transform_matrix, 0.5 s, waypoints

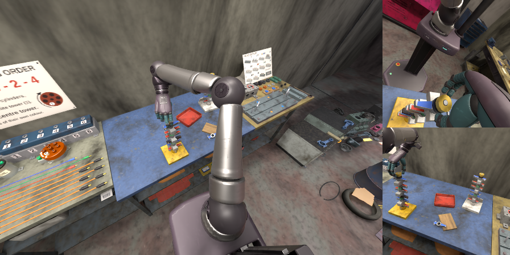R 505 71 1150, 0 0 -100, -98 18 0, 42, tips 16 18 124, 24 75 125, 6 75 125, -10 41 63, -21 40 57. Base. Head -19 48. Camera 17 128 1638, 63 -22 -75, -33 -94 0
matrix: -0.184 -0.983 -0.003 0.505 -0.983 0.184 0.003 0.071 -0.003 0.003 -1.000 1.150; gripper: 0.042; thumb: 0.016 0.018 0.124; index: 0.024 0.075 0.125; middle: 0.006 0.075 0.125; ring: -0.010 0.041 0.063; little: -0.021 0.040 0.057
base: 0.000 0.000 0.000
head: -0.340 0.843

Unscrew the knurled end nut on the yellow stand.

matrix: -0.904 -0.428 -0.001 0.505 -0.428 0.904 0.004 0.071 -0.001 0.003 -1.000 1.150; ring: -0.010 0.040 0.065; little: -0.022 0.040 0.059
head: -0.338 0.843
